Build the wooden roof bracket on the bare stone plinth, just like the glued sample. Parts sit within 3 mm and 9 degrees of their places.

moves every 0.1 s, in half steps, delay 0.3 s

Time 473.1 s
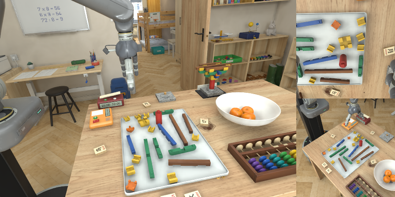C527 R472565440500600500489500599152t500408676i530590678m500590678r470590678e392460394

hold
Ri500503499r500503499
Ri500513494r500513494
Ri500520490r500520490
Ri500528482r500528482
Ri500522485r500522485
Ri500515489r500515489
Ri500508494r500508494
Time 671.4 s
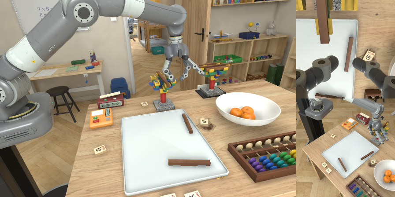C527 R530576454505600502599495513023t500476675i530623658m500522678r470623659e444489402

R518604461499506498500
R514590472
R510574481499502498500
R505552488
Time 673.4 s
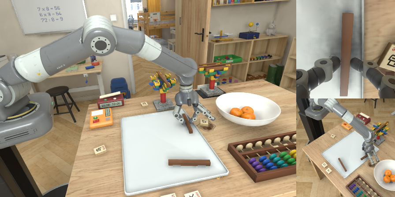C527 R539626436506600501600494505015t500479675i530622660m500517678r470623658e457511395

Rt500515493i500495504m500474487r500494505
R500496500t500516493i500492506m500474488r500491507
R500478500i500491507m500474488r500491507
R500454500i500492506r500493505
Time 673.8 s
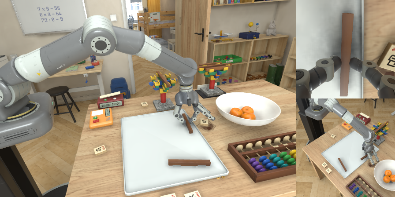C527 R539626436506600501600494505012t500481676i530621660m500516678r470622659e457511395

R499424503i500492505e485462492
R498402508i500496503r500499501e479454495
R493388522500496500500i500497502e474450507
R489382538500494500500i500496502e474454519
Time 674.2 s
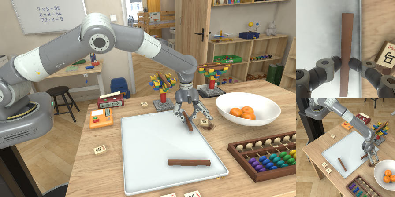C527 R539621436506600501600494505010t500482675i530612667m500515677r470610669e456508395

R488382550498494501500i500499501e477462528
R486388559499494503500t500516493i500499501
R480404577499492503500i500497501
R477420592498492501500i500499500
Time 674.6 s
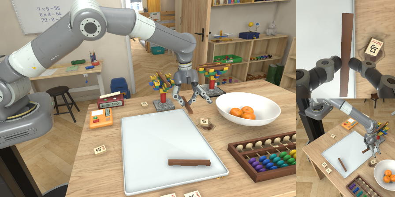C527 R537597441507600501600493507010t500482675i530606671m500515677r470608670e450497396

R472442608500492500500i500502499
R469466616501492502500
R471488615501494502500
R474504609500496500500
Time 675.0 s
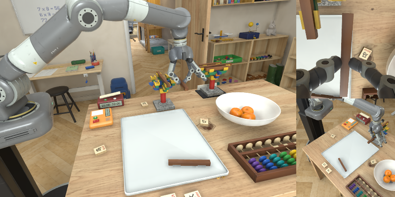C527 R533575457506600501599494513010t500482675i530601675m500515677r470608670e446492406

R477512589500496500500
R480518569500496500500
R489524542
R495526521
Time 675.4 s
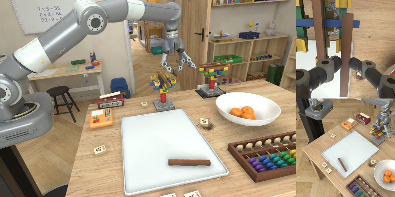C527 R527571483505600501598494517010t500482675i530606672m500515677r470608670e445498422

R499514507
hold
hold
hold
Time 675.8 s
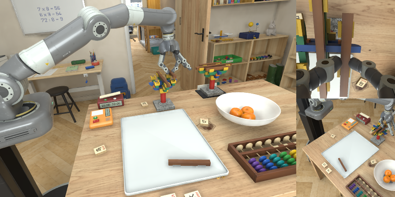C527 R524576493505600501598495519010t500482675i530606672m500515677r470608670e444503430

R499512498503500501500e509502491
R499524498e510506485
R501522497e507506492
R500510500e503502496
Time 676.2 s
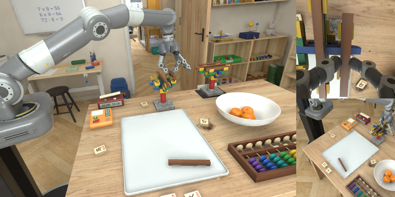C527 R524577494505600502598494519010t500482675i530606672m500515677r470608670e444503429

R498504501e502500499
R500506500e502500499
Re502500499
hold
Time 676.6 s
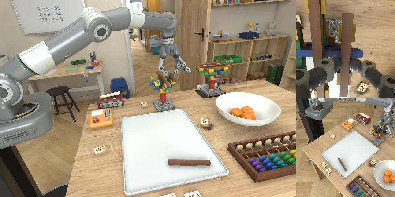C527 R524580493505600502598495519010t500482675i530606672m500515677r470608670e446504427

hold
R500504500501500502500t500508497i500501499m500487495
R500508500t500501500i500501500m500499500
Rt500498500m500501500
Rt500497500i500501499m500502500
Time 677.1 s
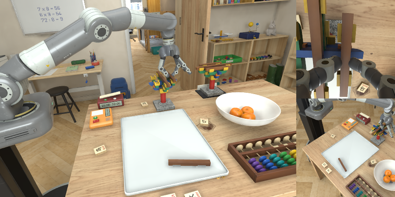C527 R524581493505600503598495519010t500482675i530606672m500515677r470608670e446504427

hold
Rm500501499
hold
Rt500501500
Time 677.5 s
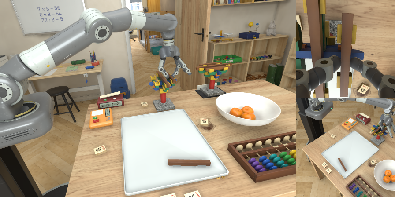C527 R524582494504600503598495519014t500480675i530606672m500517678r470608670e447505427

R500496500t500499500i500508495m500502500r500507495
R500478500i500513490m500502501r500508494
R501456493i500512491m500502501r500508494
R501442463500510500500m500502501r500505496
R504440427501522502500t500497500i500506495m500503500r500505496
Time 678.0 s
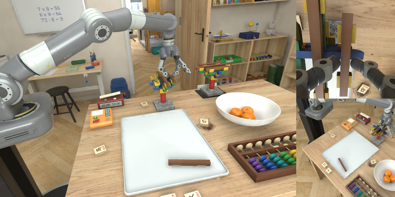C527 R524581494504600503598495519017t500479675i530609669m500519677r470611668e446505427

R507460394501532502500i500505496r500505496
R507486378499540503500i500506495m500502500r500505496
R508508371500548504500r500505496
R508522371500552504500i500505496r500505496
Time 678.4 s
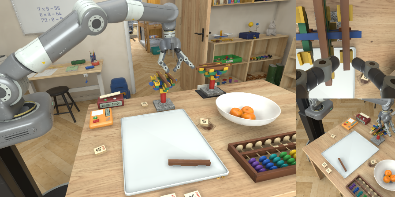C527 R525570482505600503600495508021t500477675i530615665m500521678r470616665e444497422

R507534374499554503500i500505496r500505495
R507542378498556501500i500505496r500504496e494482442
R507550381497560504500i500505496r500504496
R507554383497560504500i500504496
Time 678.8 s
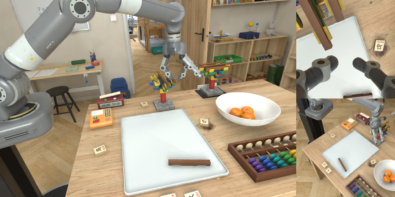C527 R527572454503600502595497470024t500475675i530618663m500522678r470621661e441486405

R507556385498560501500
R507558385497560499500i500504496
R507560385497558499500
R507560385497558499500e511514460
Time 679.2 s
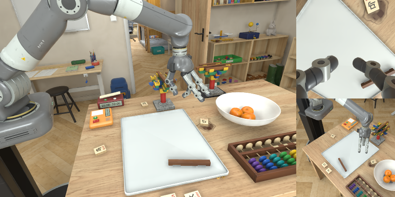C527 R528584427501600499572498430024t500475675i530621660m500522678r470621661e440483394

R508558384497556499500
R508558384497550499500
R506560392497544499500i500505496
R505558400497536499500
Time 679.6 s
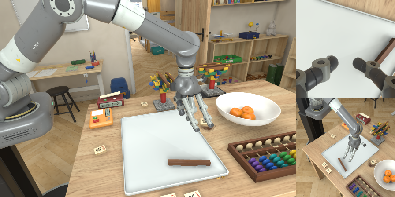C527 R530597401501600497533497406024t500475675i530621660m500522678r470621660e442485385

R505552416499528498500i500503497
R505548436499520498500
R503540462497512499500
R501530481497506499500
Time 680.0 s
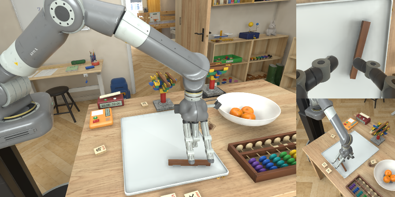C527 R531611377499600496501496400024t500475675i530625657m500522678r470621660e445491378

R501514493499502498500e502506490
R499504498
hold
hold
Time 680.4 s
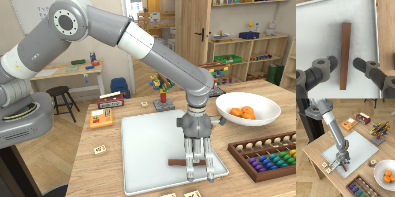C527 R532619370499600495493495400024t500475675i530625657m500522678r470621660e448497375

hold
hold
R500512500
R499522503499502498500
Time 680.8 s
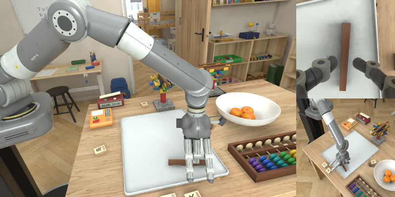C527 R532619370500600495493495400024t500475675i530625656m500522678r470621660e448497373

R499528503
R500526500t500503500m500496500r500504496
R499520498t500504500
R500514500m500495500
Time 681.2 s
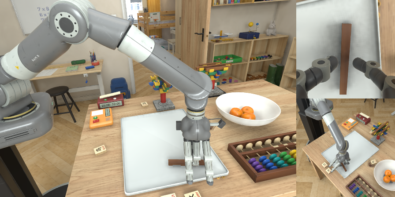C527 R532622370500600495492495400024t500475675i530625656m500522678r470621660e449498374

R500506500t500504500m500495500
R500502500t500504500m500496500
Rm500495500
Rt500499500m500499499
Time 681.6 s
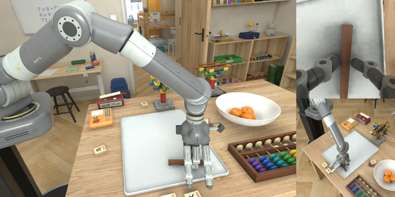C527 R531626370500600495492495400017t500478675i530625656m500518678r470620661e450500374

Rt500505498i500496503m500489496r500503498
Rt500512495i500493506m500479490r500499501
R500496500t500517493i500493506m500474487r500495504
R500476500i500492506m500476488r500491507
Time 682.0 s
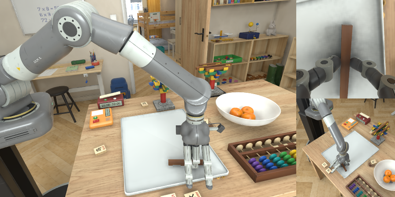C527 R531626370500600494492495400014t500480676i530625657m500517678r470620661e450500374

R499452503499496503500t500517493i500492506m500476488r500491507
R496434514499478503500i500492506r500492506
R493428529501460502500i500492505r500493504
R489432542502446504500i500492505r500496502
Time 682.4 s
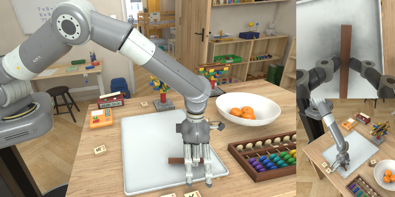C527 R532623370500600494492494400010t500481675i530616664m500514677r470615665e450499374

R485440549501440506500i500492505r500499501e479470502
R487452552501438506500i500492505r500494503e483476502
R489458551500438504500i500492504e485480506
R486464550500440504500i500493503r500496502
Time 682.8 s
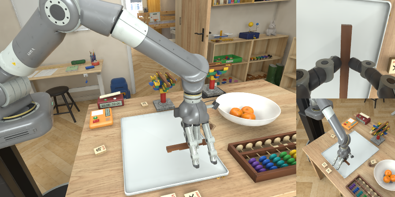C527 R529608377500600495526495404010t500481675i530607670m500514677r470607670e444490375

R487464548501438506500i500495502r500496502
R488466545501438506500i500496502r500495502
R490468544502438504500
R490470544502438504500
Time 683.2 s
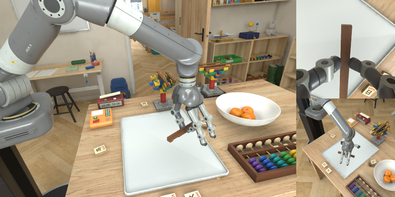C527 R526598389499600495568497427010t500481675i530597675m500514677r470602673e440485376

R489470542503440505500r500497501
R489470542503440505500e495494498
R489472540500438504500e496496497
R489474538502438504500
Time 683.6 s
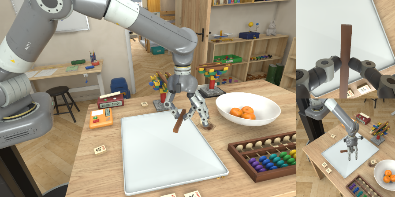C527 R524591399499600495595500467010t500481675i530594676m500514677r470597675e438482378

R489474540502438504500
R489474540502438504500
R490476541503438505500
R489478540502440504500
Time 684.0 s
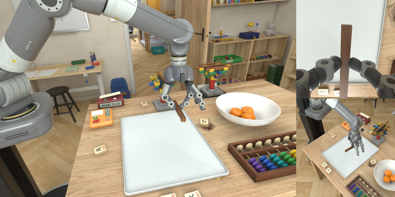C527 R522585408498600496599502515010t500481675i530594677m500514677r470595676e437481378

R490480541502440504500
R489480542502440504500
R489480542502438504500e504504503
R489482542502438504500
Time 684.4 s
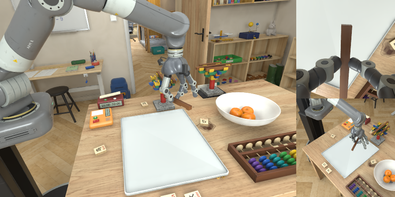C527 R519580417498600496580504560010t500481675i530594677m500514677r470595676e436479379

R489484542502438504500
R490486544502438504500
R488486545504440503500
R488488545504440503500
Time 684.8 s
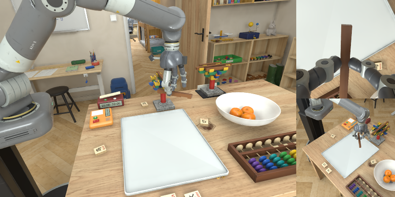C527 R517575426497600497543504590010t500481675i530594677m500514677r470595676e436480381

R488490545504438503500
R489490547504438503500
R488490550504440503500e511510512
R486494550501440502500e512512514
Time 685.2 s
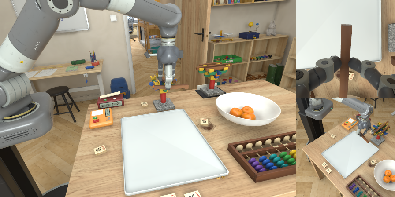C527 R514573436496600497496503600010t500481675i530594677m500514677r470595676e437481383

R486496550503438501500
R487496552504438503500
R487496552504438503500
R485500556504438503500
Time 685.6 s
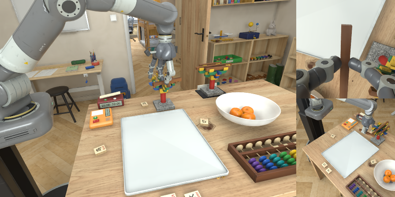C527 R511571448496600497450500586010t500481675i530594677m500514677r470595676e440483387

R484500559504438503500
R483500561505440502500
R483502566504440500500e513520529
R484502568504440500500
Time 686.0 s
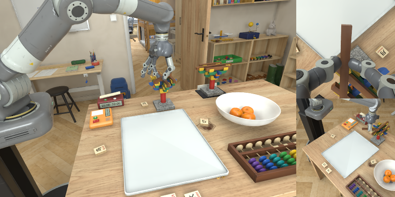C527 R508570460495600498415497552010t500481675i530594677m500514677r470595676e442485392

R483506566504444503500
R483512561503454501500
R485516553503464501500
R490520537503476501500
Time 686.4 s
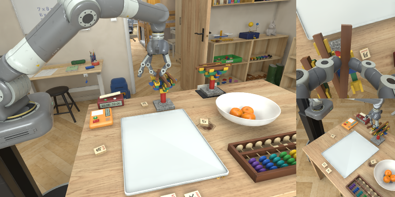C527 R504571474494600498400495508010t500481675i530594677m500514677r470595676e445490399

R495524521502486499500t500517493m500476489
R498516505
hold
R500498500
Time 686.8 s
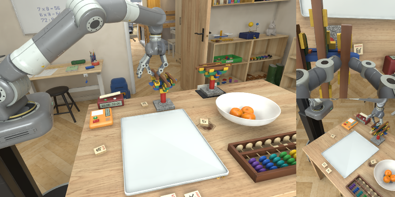C527 R502575485494600498402494483010t500481675i530594677m500514677r470595676e446494407

hold
R500500500
R498506501
R498514501501500502500
R499516503
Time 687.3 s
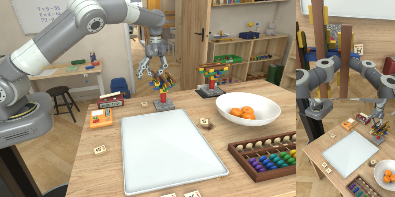C527 R501576485494600498402494482010t500481675i530594677m500514677r470595676e447495407

R501516502
R498512501
R500508500
R500506500
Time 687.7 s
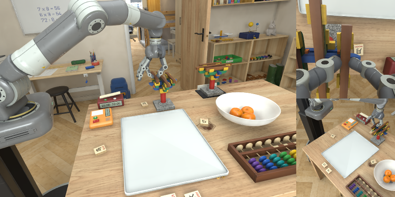C527 R501579485494600499402494482010t500481675i530594677m500514677r470595676e447496408

R499506498
hold
R500500500
hold
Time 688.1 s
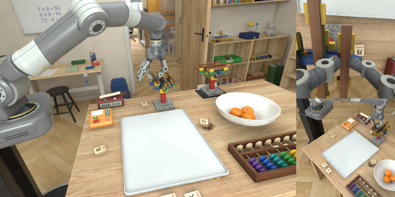C527 R501581486494600499402494482010t500481675i530594677m500514677r470595676e448497408

hold
R500504500500498500500t500513495m500482493
R500508500t500504499m500494498
R500506500501498497500t500499500m500501500
Rt500498500m500502500
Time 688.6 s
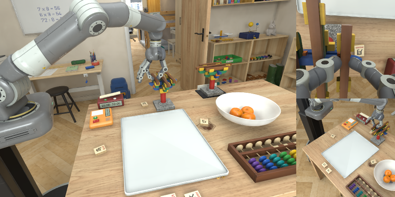C527 R501582486494600499402494482010t500481675i530594677m500514677r470595676e448497407

R499500498500500500500t500497500m500502500
hold
Rt500498500
R500498500t500499500i500502499m500501500r500502499
